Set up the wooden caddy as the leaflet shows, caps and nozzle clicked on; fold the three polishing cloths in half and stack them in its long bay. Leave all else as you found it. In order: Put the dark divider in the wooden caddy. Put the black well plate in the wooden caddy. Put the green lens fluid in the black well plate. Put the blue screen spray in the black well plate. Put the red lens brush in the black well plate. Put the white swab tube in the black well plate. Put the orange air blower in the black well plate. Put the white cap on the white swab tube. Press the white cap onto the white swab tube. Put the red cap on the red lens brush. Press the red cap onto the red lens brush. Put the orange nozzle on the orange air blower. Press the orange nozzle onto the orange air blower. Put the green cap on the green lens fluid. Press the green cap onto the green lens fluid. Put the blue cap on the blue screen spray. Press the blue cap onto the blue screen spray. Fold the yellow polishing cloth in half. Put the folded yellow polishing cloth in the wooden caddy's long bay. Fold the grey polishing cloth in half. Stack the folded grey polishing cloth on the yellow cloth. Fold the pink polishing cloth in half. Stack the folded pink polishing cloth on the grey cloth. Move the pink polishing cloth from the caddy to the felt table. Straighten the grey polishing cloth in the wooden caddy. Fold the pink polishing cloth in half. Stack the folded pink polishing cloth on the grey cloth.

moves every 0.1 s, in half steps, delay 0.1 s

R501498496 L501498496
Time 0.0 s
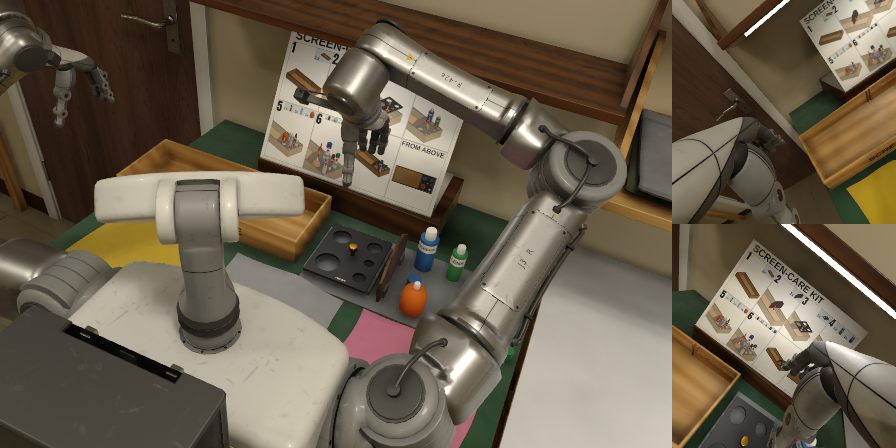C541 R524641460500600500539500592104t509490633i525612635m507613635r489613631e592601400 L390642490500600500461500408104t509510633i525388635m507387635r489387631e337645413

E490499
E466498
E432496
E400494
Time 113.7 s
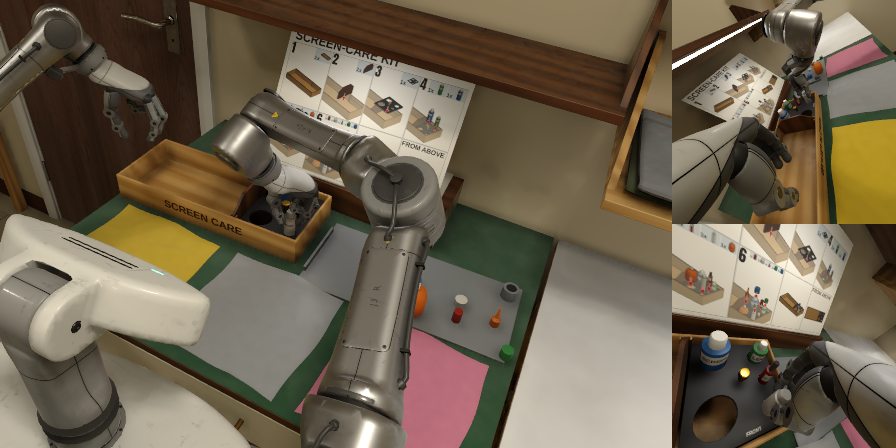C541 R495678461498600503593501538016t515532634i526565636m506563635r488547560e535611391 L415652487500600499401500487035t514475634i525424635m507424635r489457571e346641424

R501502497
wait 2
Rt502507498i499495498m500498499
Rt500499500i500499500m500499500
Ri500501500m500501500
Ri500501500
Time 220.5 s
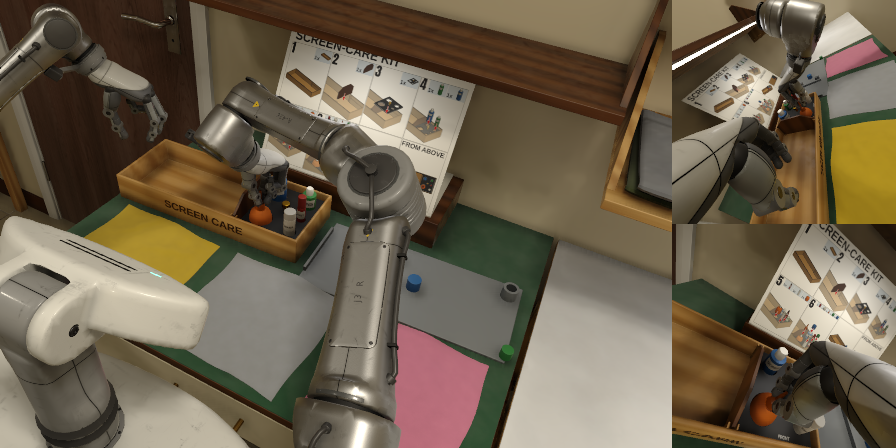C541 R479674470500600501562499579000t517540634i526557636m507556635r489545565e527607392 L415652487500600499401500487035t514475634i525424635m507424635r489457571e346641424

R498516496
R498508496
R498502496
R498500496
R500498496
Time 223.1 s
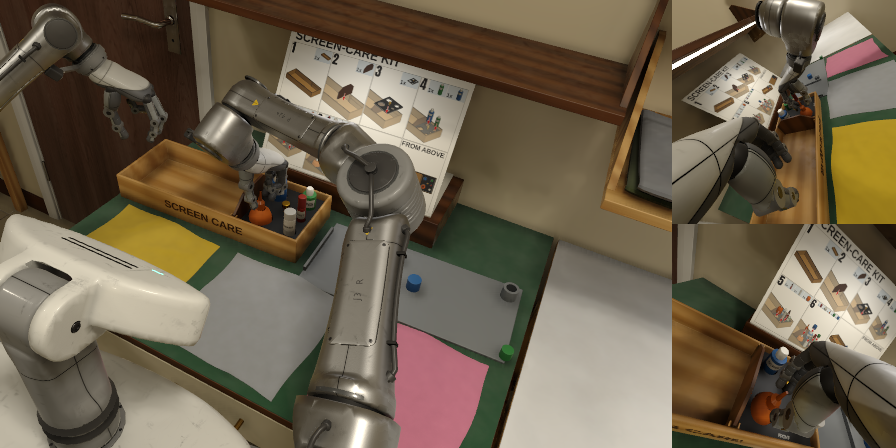C541 R479674470500600500562500579028t515529634i525573635m507573635r489544571e527607392 L415652487500600499401500487035t514475634i525424635m507424635r489457571e346641424

R499514498
R499512498
R499506498
hold
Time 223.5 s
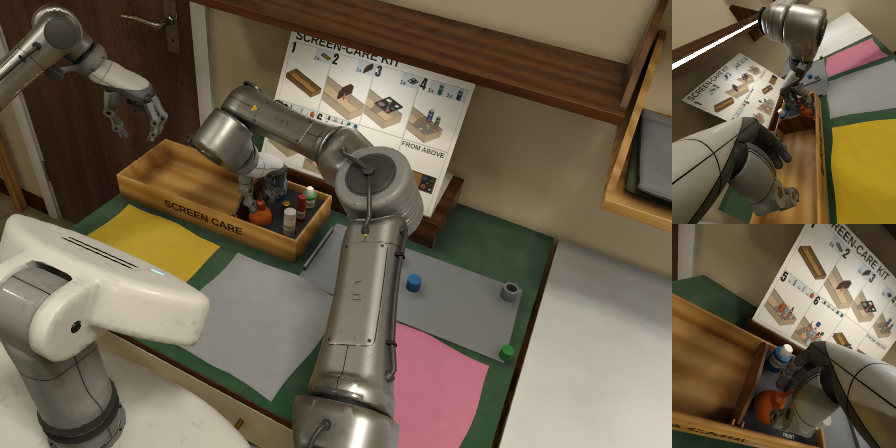C541 R478677470500600500562500579028t515529634i525573635m507573635r489544571e527608392 L415652487500600499401500487035t514475634i525424635m507424635r489457571e346641424

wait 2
Rt501504500i500498500m500497500
Rt501505500i500496500m500495500
Rt501505500
Rt501505500i500496500m500495500
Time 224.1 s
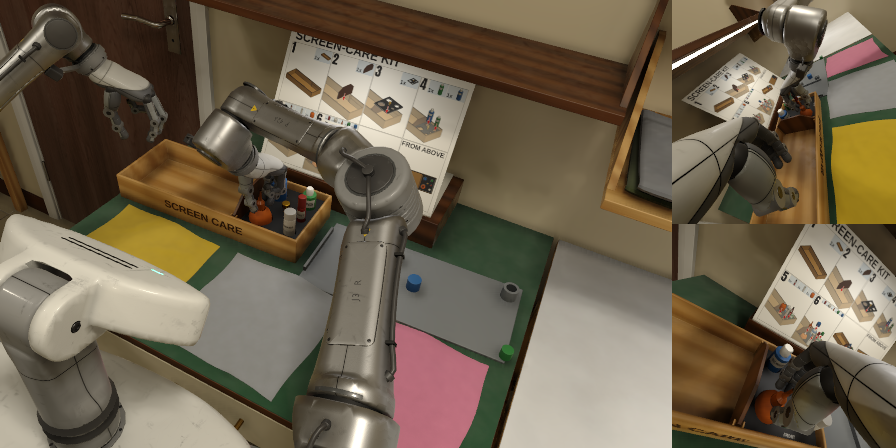C541 R478677470500600500562500579020t516533634i525570635m507569635r489544571e527608392 L415652487500600499401500487035t514475634i525424635m507424635r489457571e346641424

Rt501505500i500496500m500495500
Rt501505500i500496500m500495500
Rt500502500i500496500m500495500
Rt500500499i500496500m499500500
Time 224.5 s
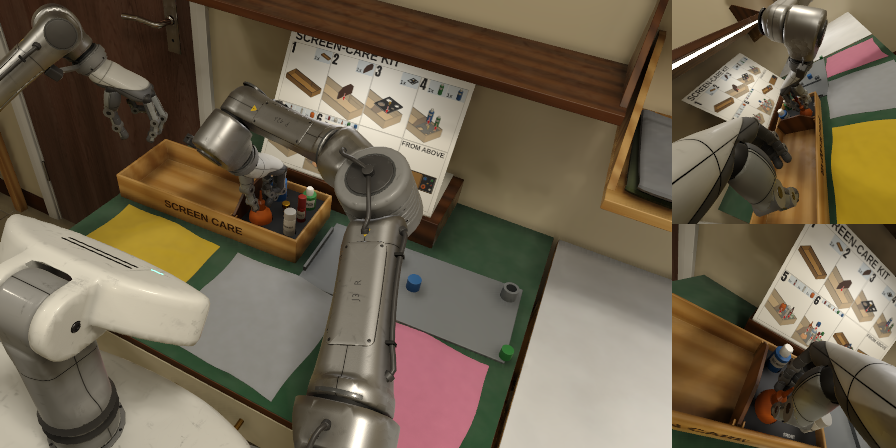C541 R478677470500600500562500579013t516536635i526566635m507564636r489544571e527608392 L415652487500600499401500487035t514475634i525424635m507424635r489457571e346641424

Rt501505499i500499500m500498499
Rt501511497i499499499m500497498r500500498
Rt501513497i499498499m500496498r500500497
Rt501509497r500500497
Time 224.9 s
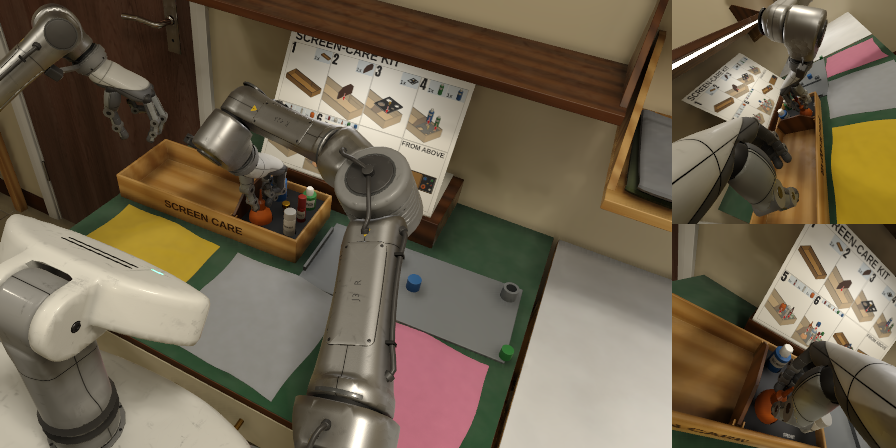C541 R478677470500600500562500579011t516538634i525566635m507564635r489544569e527608392 L415652487500600499401500487035t514475634i525424635m507424635r489457571e346641424

Rt501508498i499495499r500500497
Rt500507498i499494498m500495498r500500497
Rt500508498r500500497
Rt501509497r500500497
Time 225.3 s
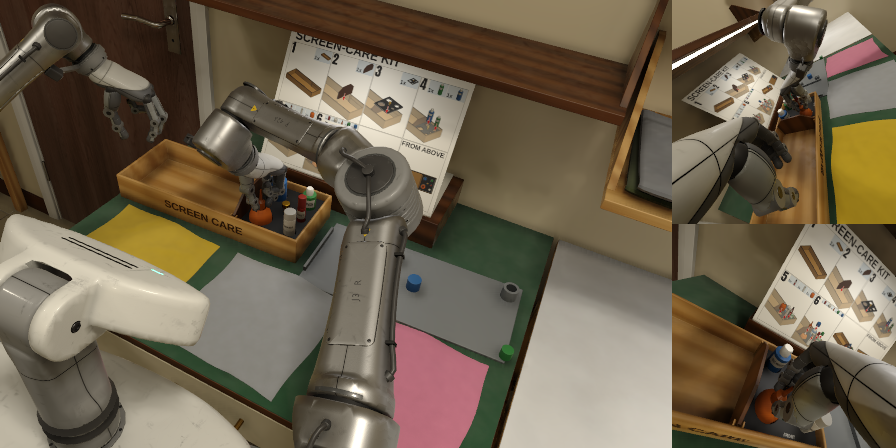C541 R478677470500600500562500579010t516538634i525565635m507563635r489544566e527608392 L415652487500600499401500487035t514475634i525424635m507424635r489457571e346641424

Rt501509497i500496499r500501497
Rt501510497r500501497
Rt501510498
Rt501510497i499495498r500501498
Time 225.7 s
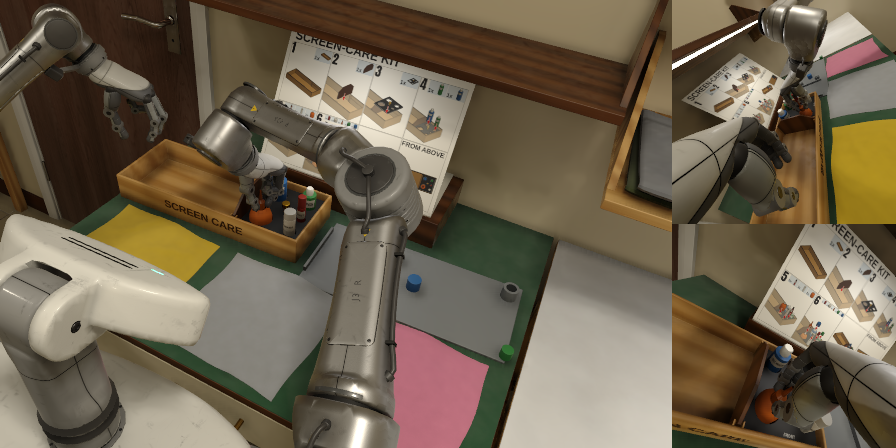C541 R478677470500600500562500579010t517538634i526566635m507563635r489545562e527609392 L415652487500600499401500487035t514475634i525424635m507424635r489457571e346641424

Rt501510497
R501494497t501510497i499494498r500501499
R501492497t501510497r500501499
R501492497t501510497
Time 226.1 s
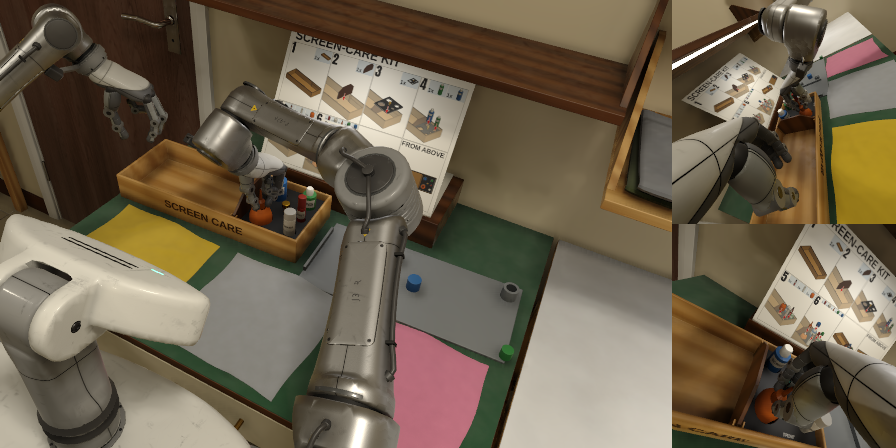C541 R478676470500600500562500579010t517539634i526566635m507563635r489546561e527608392 L415652487500600499401500487035t514475634i525424635m507424635r489457571e346641424

R501494497t501510497
Rt501510497
R501496497t501510497
hold
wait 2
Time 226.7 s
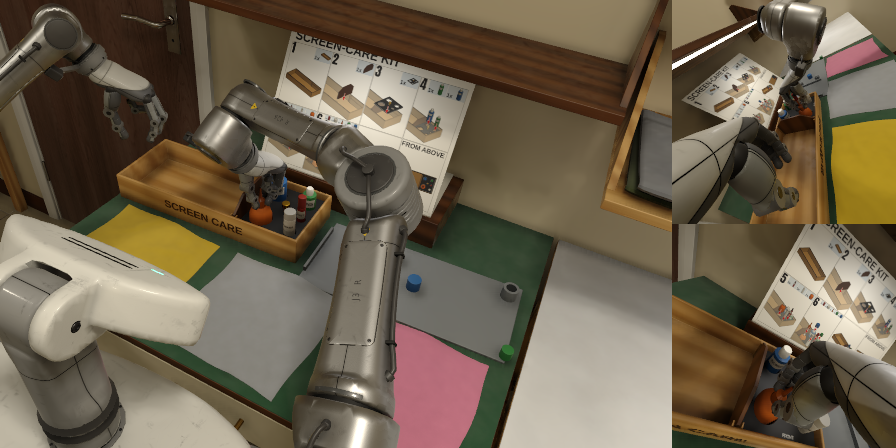C541 R478676470500600500562500579010t517539634i526566635m507563635r489546560e527608392 L415652487500600499401500487035t514475634i525424635m507424635r489457571e346641424

R501500497
R501502497
R502504499
R502504499
hold
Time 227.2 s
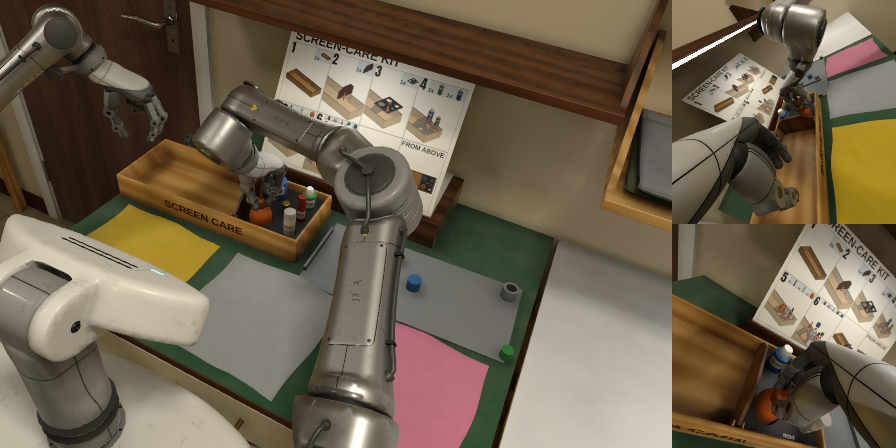C541 R478677471500600500561500579010t517539634i526566635m507563635r489546560e527609392 L415652487500600499401500487035t514475634i525424635m507424635r489457571e346641424

hold
R503498497
hold
Rt501508498i499495499m500497499
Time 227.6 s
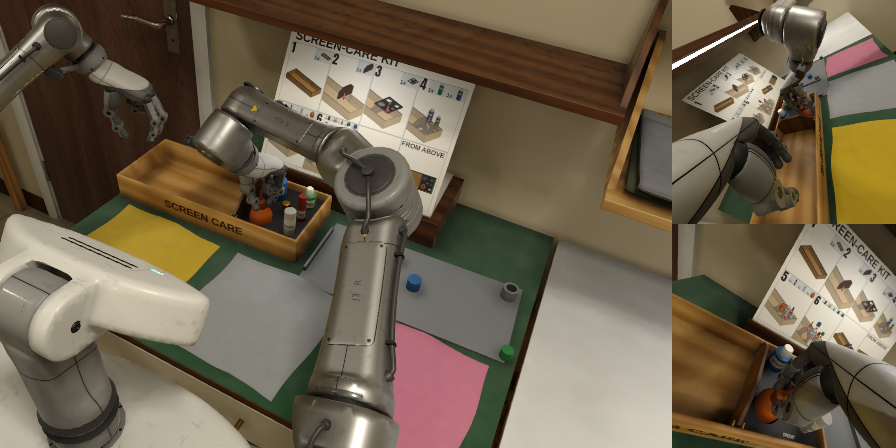C541 R478677470500600500562500579010t517538634i526566635m507563635r489546560e527609392 L415652487500600499401500487035t514475634i525424635m507424635r489457571e346641424

Rt500503500i499498500m500499500
Rt500499500i500501500m500501500
hold
Rt500499499i500501499
Ri500501500m500501500
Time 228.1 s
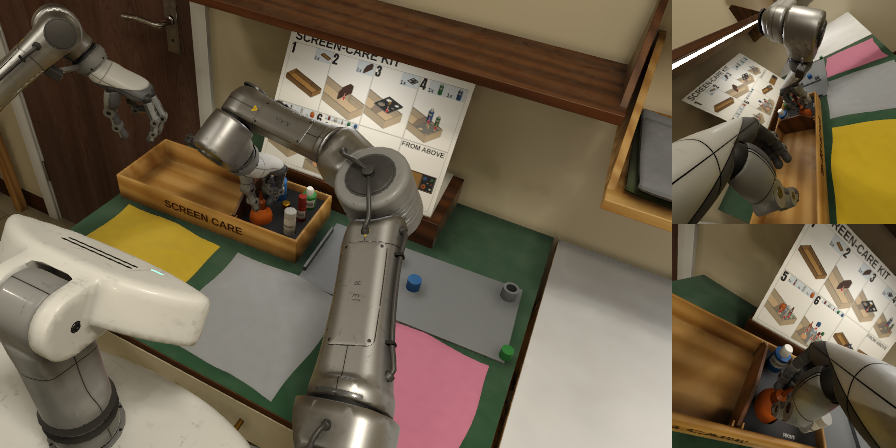C541 R478677470500600500562500579013t516537634i526567635m507564635r489546560e527609392 L415652487500600499401500487035t514475634i525424635m507424635r489457571e346641424

Rt500497500i500503500m500504500
Rt499493500i500507500m500508500r500499503
Rt499493500r500499506
Ri499503500r500499506
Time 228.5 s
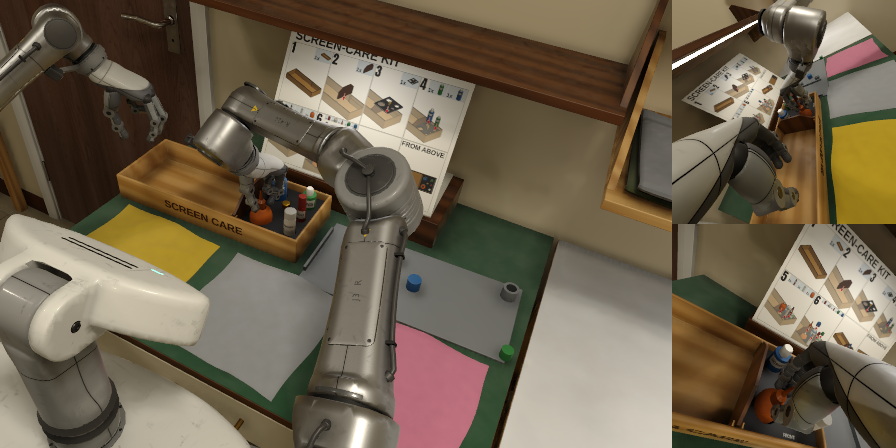C541 R478677470500600500562500579023t516532634i526572635m507570635r489546562e527609392 L415652487500600499401500487035t514475634i525424635m507424635r489457571e346641424

Ri499500500r500499506
Rr500499505
Rr500499504
hold
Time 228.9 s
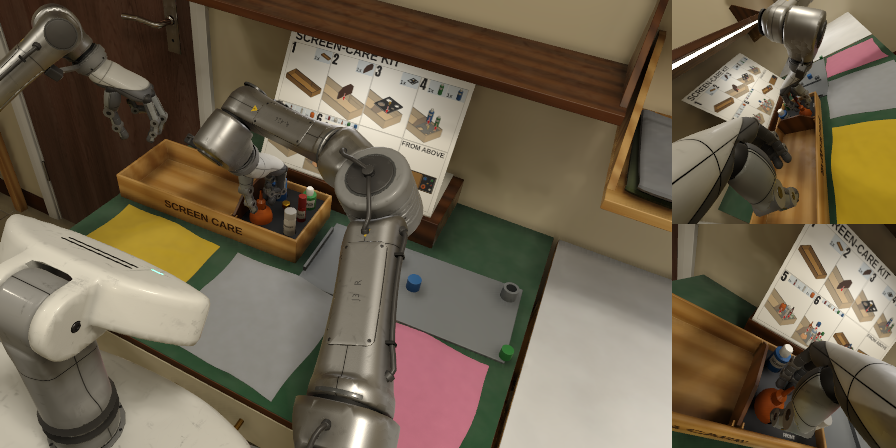C541 R478677470500600500562500579028t515529634i525573635m507572635r489544570e527609392 L415652487500600499401500487035t514475634i525424635m507424635r489457571e346641424

Rr500499501
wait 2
R501484497
R501468497
R501450497
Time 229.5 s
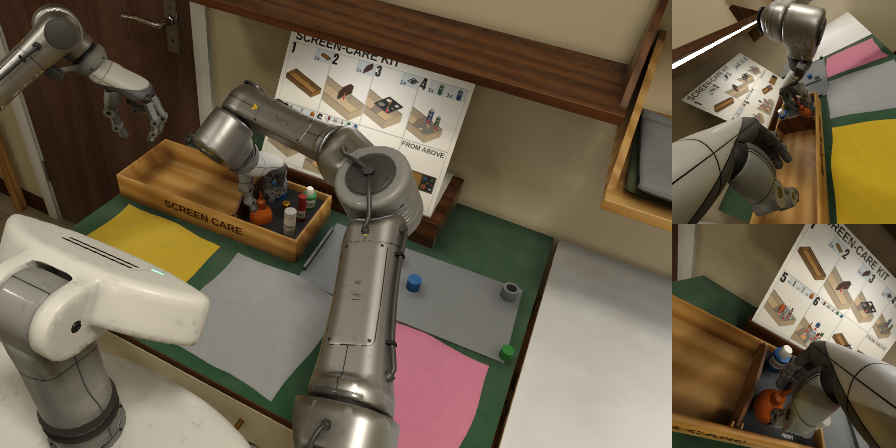C541 R478674471500600500561500579028t515529634i525573635m507572635r489543571e527607392 L415652487500600499401500487035t514475634i525424635m507424635r489457571e346641424

R501442497
R506440493
R511444491
R526456484500502500500
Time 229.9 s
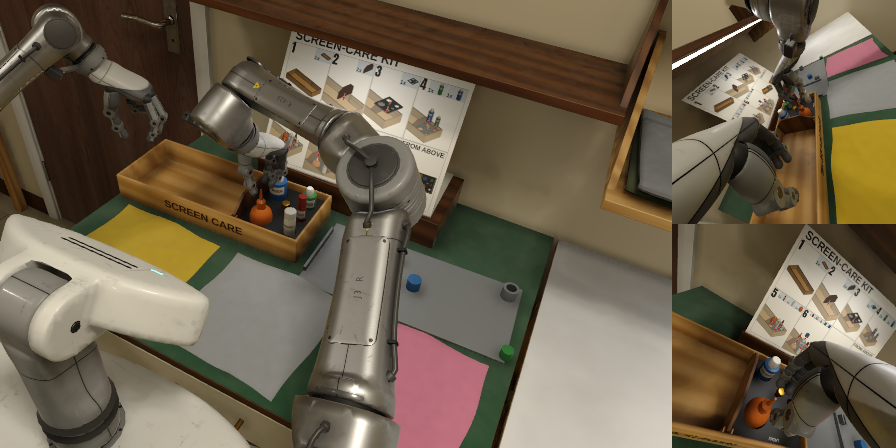C541 R479662470500600500562500579028t515529634i525573635m507572635r489543571e527602389 L415652487500600499401500487035t514475634i525424635m507424635r489457571e346641424

R536474477t500498500i500502500m500503500
R549488469501504502500t499494500i500505500m500506500
R558500463500506500500m500506500
R561504461500506500500
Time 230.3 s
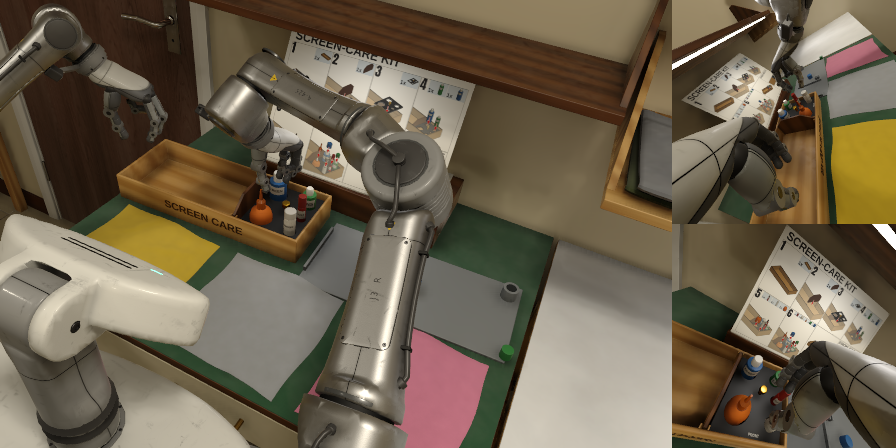C541 R489659464500600501564500577037t514524634i525577635m507577635r489543571e537598385 L415652487500600499401500487035t514475634i525424635m507424635r489457571e346641424

R561506461498506501500
R561506461i500501500
R561506461499504498500
R561506461499506498500
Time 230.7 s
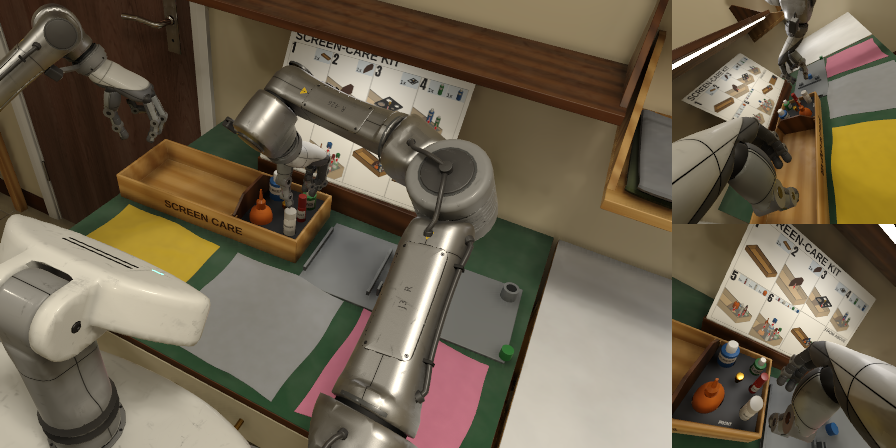C541 R501661456500600501566500575040t514523634i525579635m507579635r489543571e550596379 L415652487500600499401500487035t514475634i525424635m507424635r489457571e345641424

R561506459498506501500
R559506460498506501500
R561506461500506500500
R561506461
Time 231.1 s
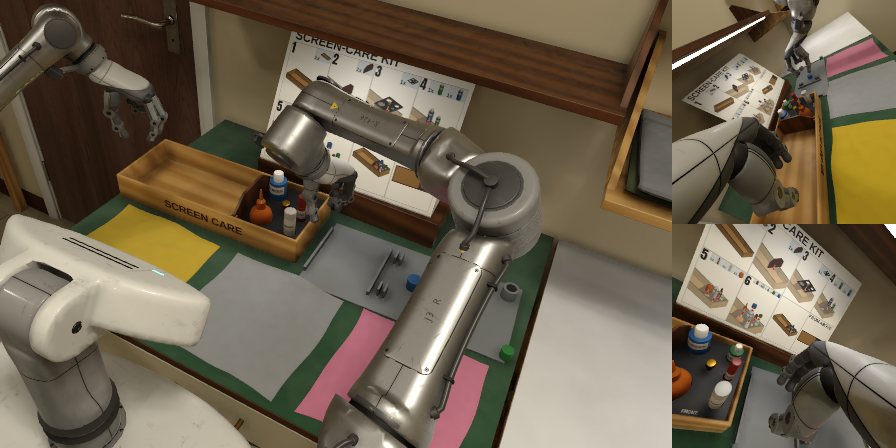C541 R514663449500600501569500572040t514523634i525579635m507579635r489543571e561596372 L415652487500600499401500487035t514475634i525424635m507424635r489457571e345641424

R561506461497504499500
R561506461497506499500e539498465
R560506462500506500500
R560504462500506500500
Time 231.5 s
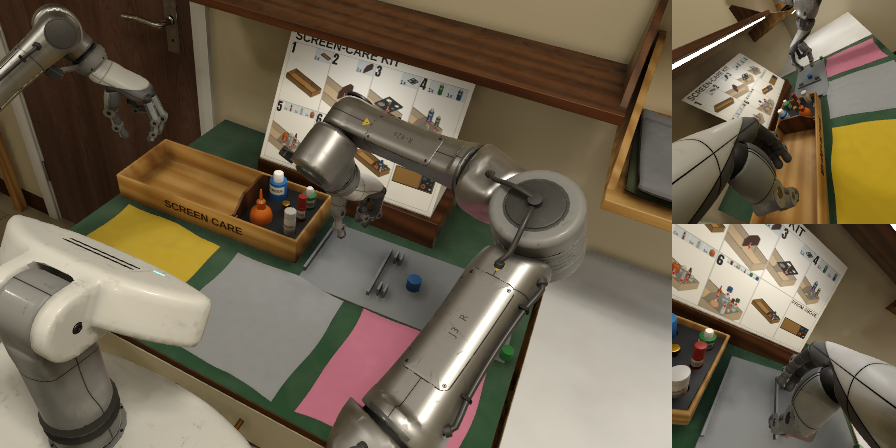C541 R527664441500600501572500570040t514523634i525579635m507579635r489543571e571595363 L415652487500600499401500487035t514475634i525424635m507424635r489457571e346641424

R561506461500506500500
R561506461500506500500
R561506461
R560506462497504499500
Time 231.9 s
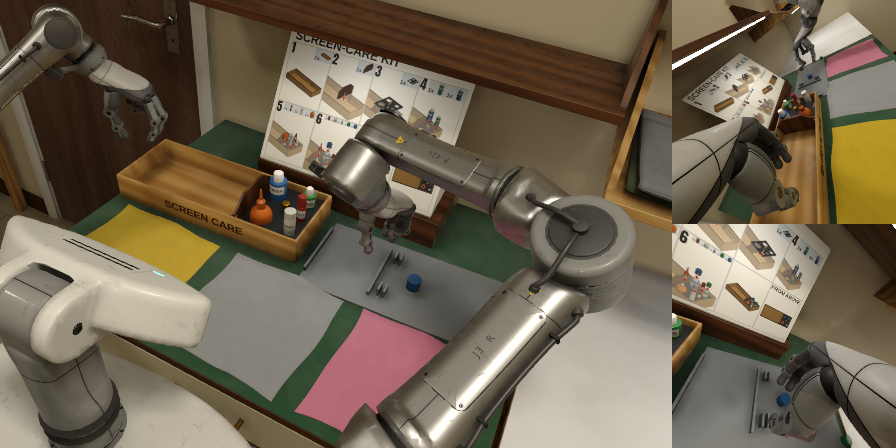C541 R539666433500600501574500567040t514523634i525579635m507579635r489543571e580596353 L415652487500600499401500487035t514475634i525424635m507424635r489457571e346641424

R561506461497506499500
R561506461500506500500
R561506459500506500500
R561506461500506500500e529504452
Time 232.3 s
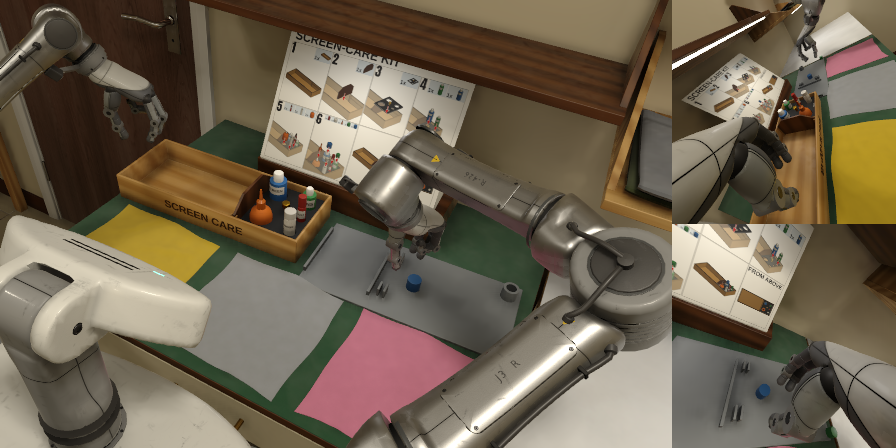C541 R552667425500600500577500564040t514523634i525579635m507579635r489543571e588598343 L415652487500600499401500487035t514475634i525424635m507424635r489457571e346641424

R560506462
R560504462500504500500
R561506461500506500500
R561506461500506500500
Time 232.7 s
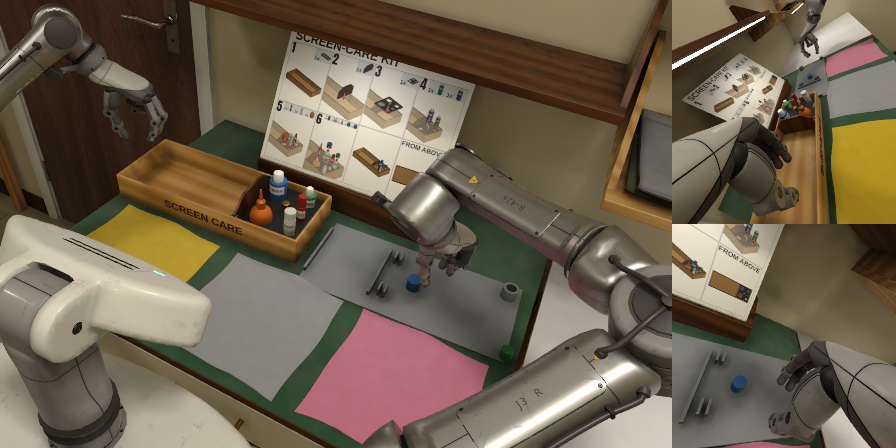C541 R565669417499600501579500561040t514523634i525579635m507579635r489543571e594600331 L415652487500600499401500487035t514475634i525424635m507424635r489457571e345641424

R560508462499506498500
R560506462499506498500
R560506462500506500500
R561506459
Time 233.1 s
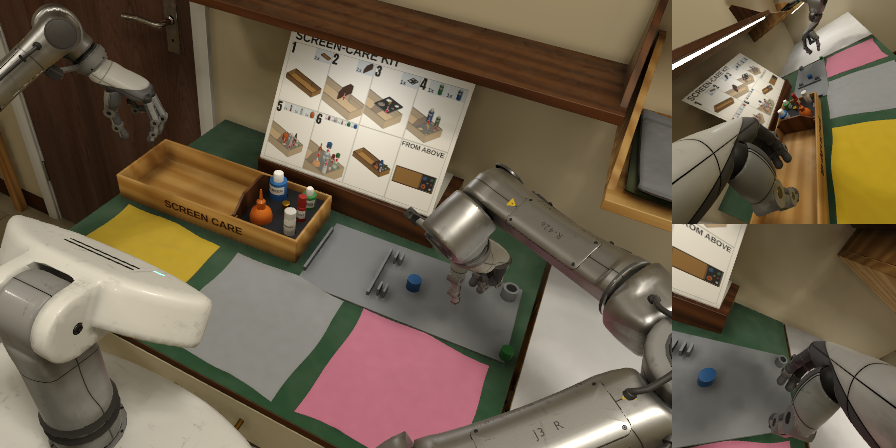C541 R577670410500600501582500558040t514523634i525579635m507579635r489543571e598603319 L415652487500600499401500487035t514475634i525424635m507424635r489457571e346641424

R559506460500504500500
R560506462500506500500e509508452
R559508464500506500500
R551516468500504500500
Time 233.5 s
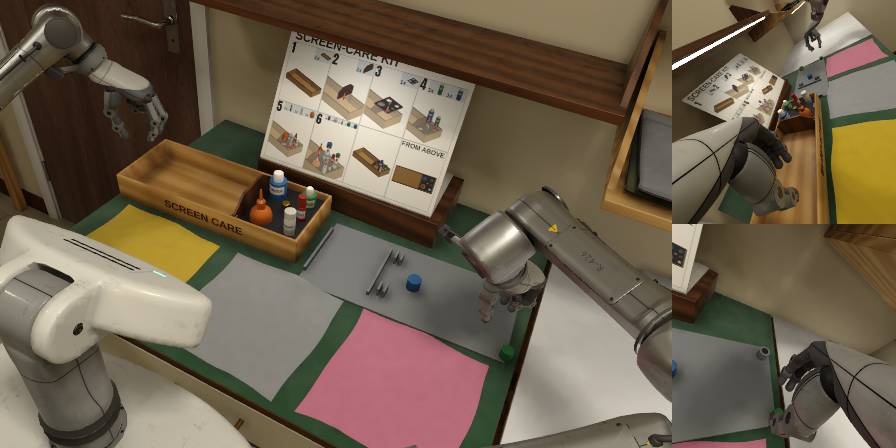C541 R590672402500600501584500555040t514523634i525579635m507579635r489543571e601605307 L415652487500600499401500487035t514475634i525424635m507424635r489457571e346641424

R540528473500504500500
R525542482
R513552490
R505556496
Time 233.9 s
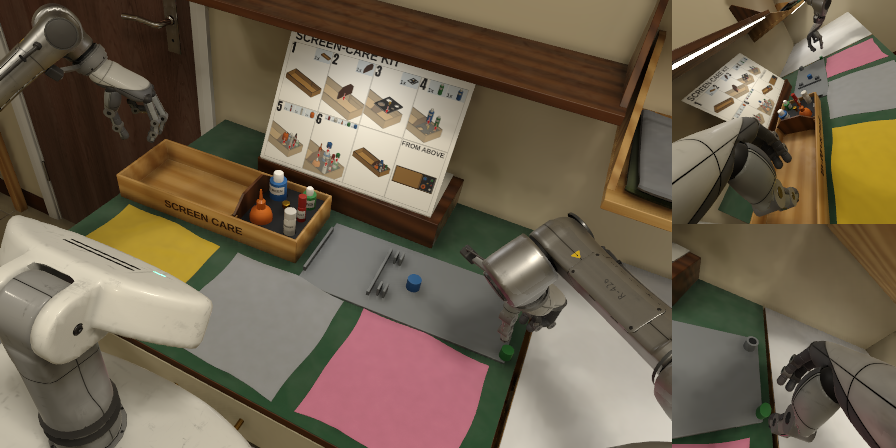C541 R596681398499600500584500554040t514523634i525579635m507579635r489543571e602608303 L415652487500600499401500487035t514475634i525424635m507424635r489457571e346641424

R501552497
R499540498
R499526498
R499512498
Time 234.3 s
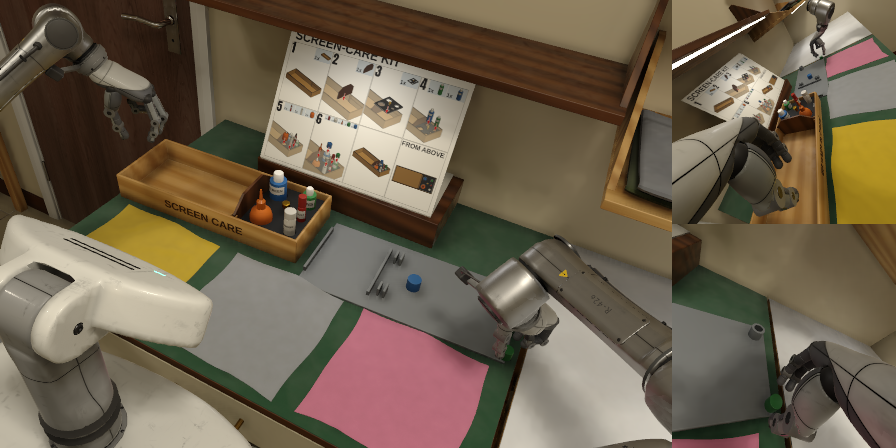C541 R596690398499600500584500554040t514523634i525579635m507579635r489543571e603611306 L415652487500600499401500487035t514475634i525424635m507424635r489457571e346641424

hold
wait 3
R499500498
R499504498
R499508498
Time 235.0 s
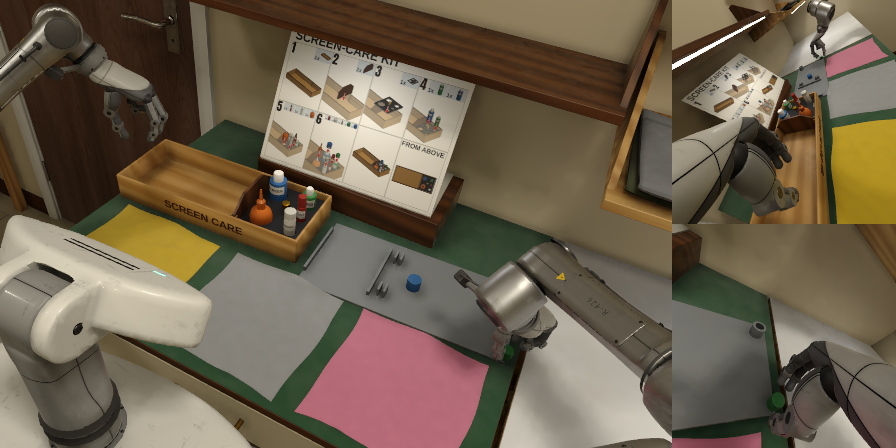C541 R596691398500600500584500553040t514523634i525579635m507579635r489543571e603611306 L415652487500600499401500487035t514475634i525424635m507424635r489457571e346641424

R497510499
R497508497
R498504496
hold
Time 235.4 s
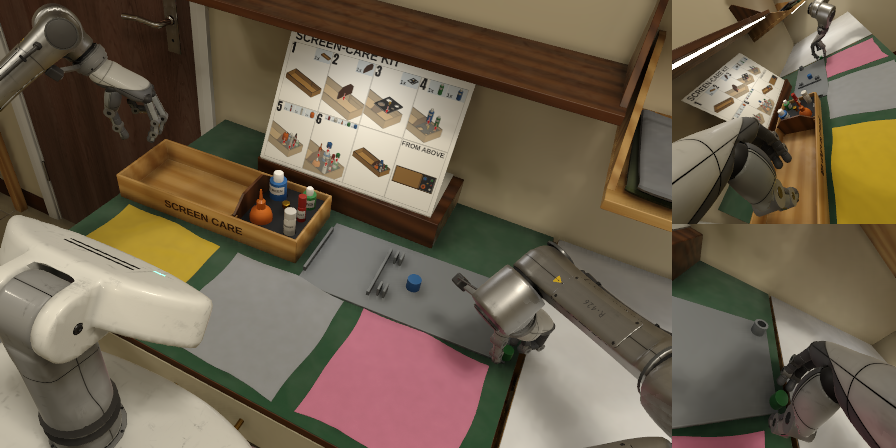C541 R596693398500600500584500554040t514523634i525579635m507579635r489543571e603612306 L415652487500600499401500487035t514475634i525424635m507424635r489457571e346641424

hold
Rt500502500i500499500m500498500
Rt501505500i500496500m500495500
hold
Rt501504500i500496500m500495500
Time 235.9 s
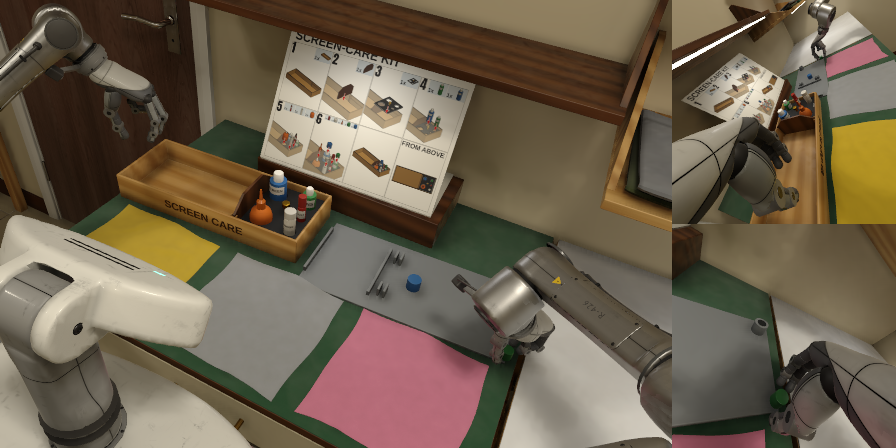C541 R596693398500600500584500554032t515527634i525576635m507575635r489543571e603612306 L415652487500600499401500487035t514475634i525424635m507424635r489457571e346641424

Rt501504500i500496500m500495500
Ri500496500m500495500
Rt501504500i500496500m500495500
Rt501504500i500496500m500495500
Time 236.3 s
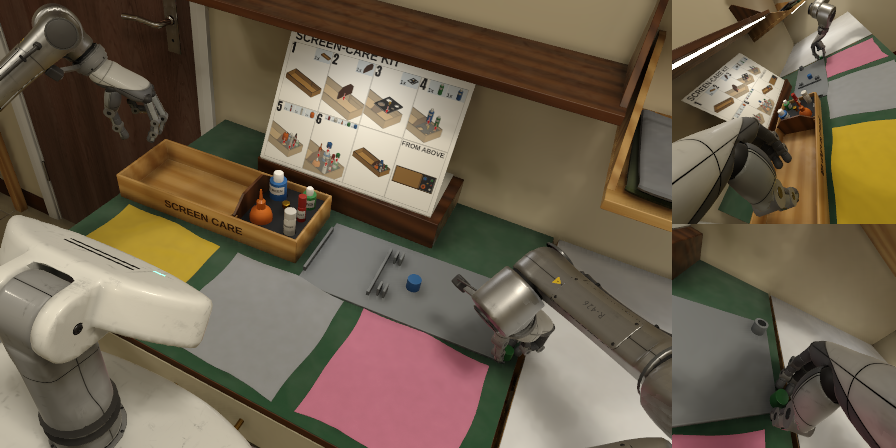C541 R596693398500600500584500554023t515531634i525571635m507569635r489543571e603612306 L415652487500600499401500487035t514475634i525424635m507424635r489457571e346641424

Ri500496500m500495500
Rt501504500i500496500m500495500
Rt500501500i500496500m500495500
Ri500501500m500499500
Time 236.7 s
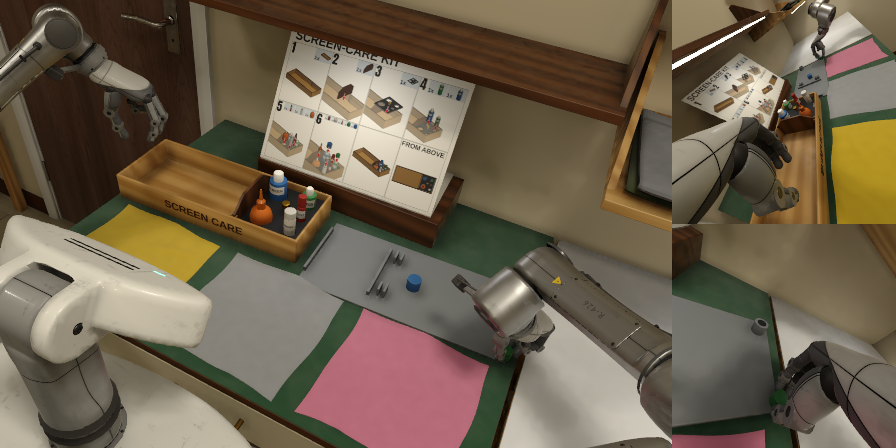C541 R596693398500600500584500554016t516533634i526567635m507564636r489543571e603612306 L415652487500600499401500487035t514475634i525424635m507424635r489457571e346641424

Rt500505498i500499499m500498498
Rt501510497i499497499m500497498r500500497
Rt501512497i499495499m499495498
Rt501510498m499495498r500500497
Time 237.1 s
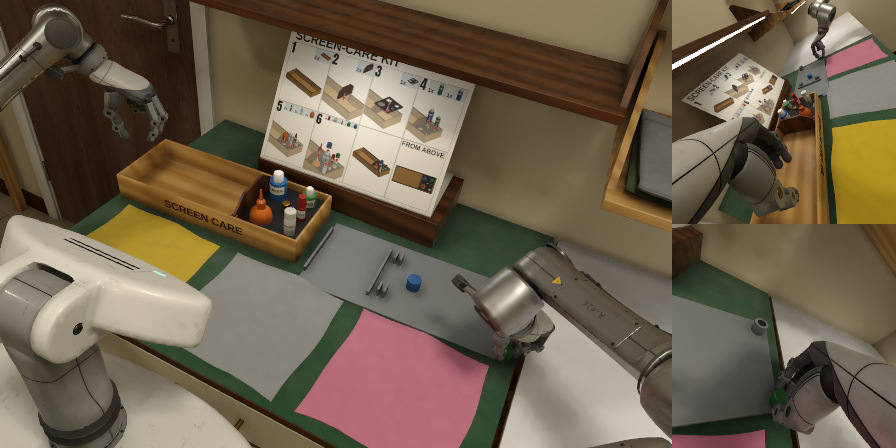C541 R596693398500600500584500554014t516535634i525567635m507564635r489543569e603612306 L415652487500600499401500487035t514475634i525424635m507424635r489457571e346641424

Rt500509497i499494498r500500497
Rt500509498m500495498r500500497
Rt500505499i499495499m500497499r500500497
R499496498t500506499i500496499r500501497
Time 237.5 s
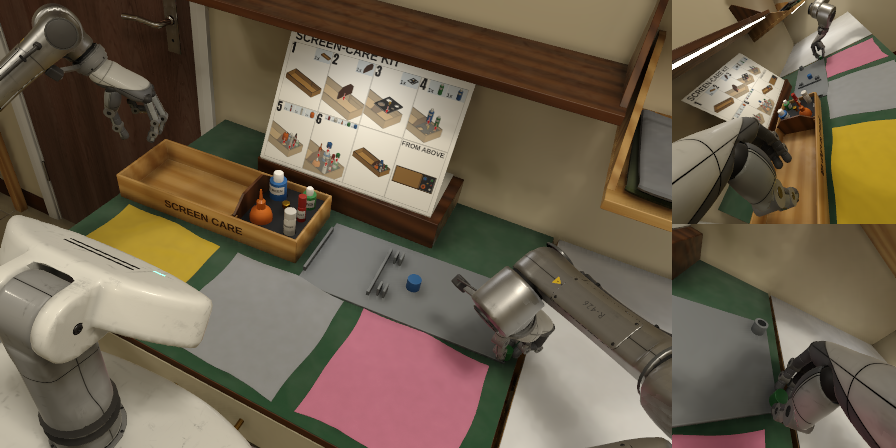C541 R596693398500600500584500554014t516535634i525567635m506563635r489543565e603612306 L415652487500600499401500487035t514475634i525424635m507424635r489457571e346641424

R499484498t500507498r500501497
R499470498t500507498e495486498
R498454501t500507498r500501498
R495444502t500507498
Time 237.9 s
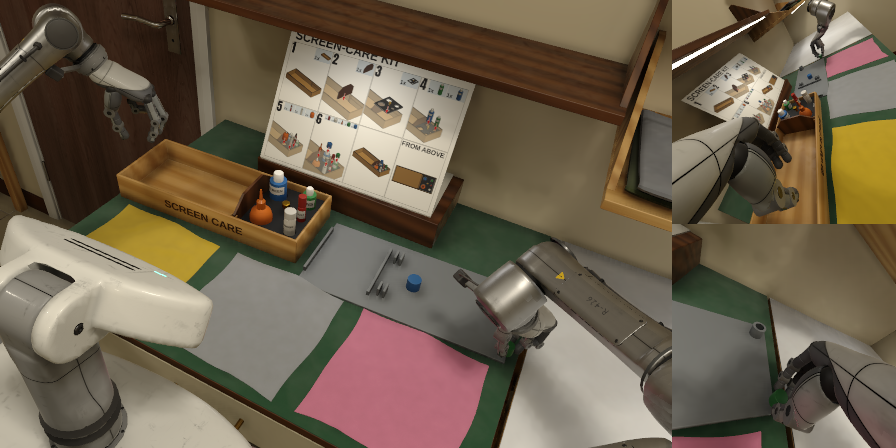C541 R596687398500600501584500554014t516535634i526567635m506563635r489545562e602610305 L415652487500600499401500487035t514475634i525424635m507424635r489457571e346641424

R485446511500502500500t500507498r500502499
R473454523500504500500t500507498i499496499
R461464535499506498500t500506498
R453472541499506498500t500506498
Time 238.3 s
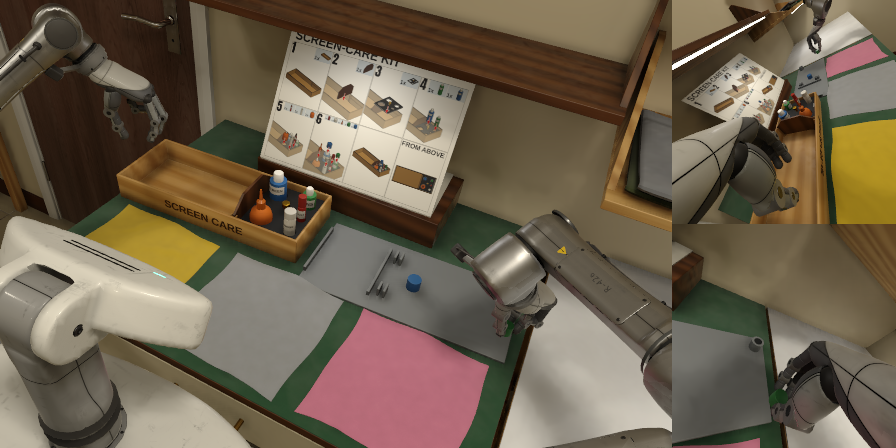C541 R591678403500600501586500551014t516535634i526567635m506563635r489546561e601606310 L415652487500600499401500487035t514475634i525424635m507424635r489457571e346641424

R447476544500508500500t500506499
R448474546500508500500t500507498
R450474545500506500500t500509498e475478571
R449474543500506500500t500510497i499495498m500496498r500500499
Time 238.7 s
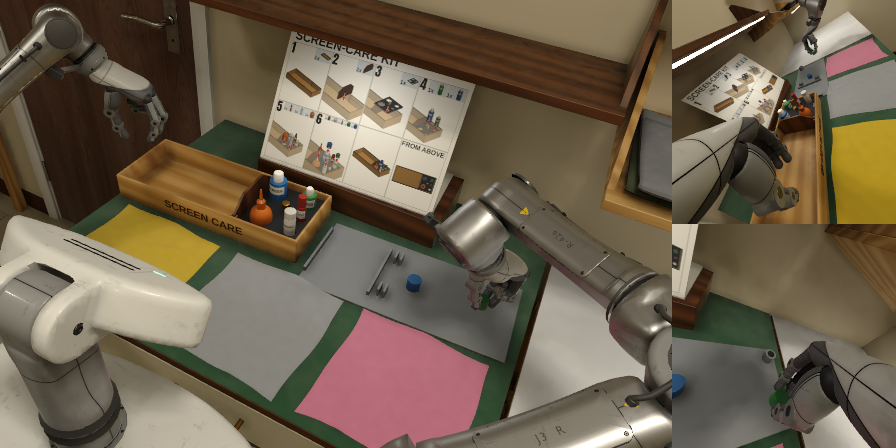C541 R580673413500600500588500547014t516535634i526567635m506563635r489546561e597603324 L415652487500600499401500487035t514475634i525424635m507424635r489457571e346641424

R449474543500506500500t500510497
R449476543500508500500t499508497
R450476545500508500500t499509497
R450474545500506500500t499509497
